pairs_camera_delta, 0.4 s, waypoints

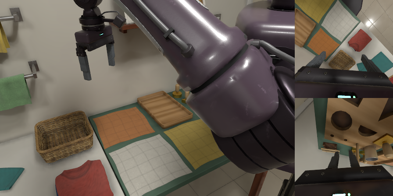R 439 -64 1142, -40 43 81, -58 56 -59, 30. L -146 -92 646, 4 86 50, -45 47 -76, 110. Base. Camera 648, -4 -86 -51

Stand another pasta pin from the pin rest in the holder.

R: position x=+13 y=-20 z=+33 rotation rx=-1.4 ry=-1.5 rz=-16.9 grip=-5 | L: position x=+0 y=+0 z=+0 rotation rx=+0.1 ry=+0.0 rz=+0.0 | base forward=+0 left=+0 turn_left=+0.0
